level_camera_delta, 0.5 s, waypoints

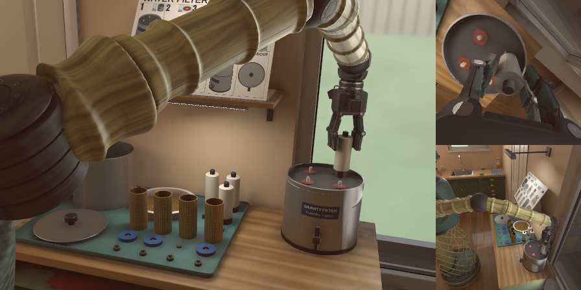R 363 355 1206, 0 100 -1, 99 0 11, 52. Base. Camera 631, 1 30 96, 100 -3 0

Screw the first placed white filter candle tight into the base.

R498500501501418501500 B500500500
